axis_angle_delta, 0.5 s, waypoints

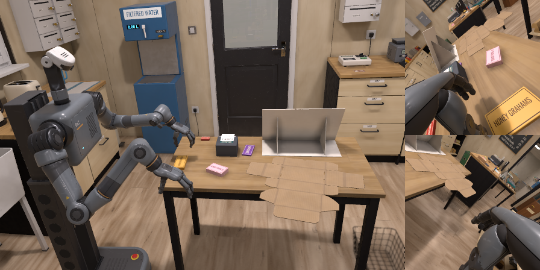R 548 -230 993, 0 0 -100, 100 0 0, 96, tips 17 -13 122, 29 106 123, 6 107 125, -18 107 121. L 487 338 893, 1 0 -100, -100 4 -1, 66, tips 17 -6 124, 27 -87 125, 6 -88 125, -16 -88 121. Base. Camera 806 -1220 1725, -12 89 -44, 99 9 -8

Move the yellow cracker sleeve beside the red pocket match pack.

right position: 0.0 0.0 0.0
left position: -2.6 -6.0 0.5; rotation: -0.30 0.30 0.91 1.1; gripper: 6.6; thumb: 0.0 0.0 0.0; index: 0.0 0.0 0.0; middle: 0.0 0.0 0.0; ring: 0.0 0.0 0.0
base: 0.0 0.0 0.0
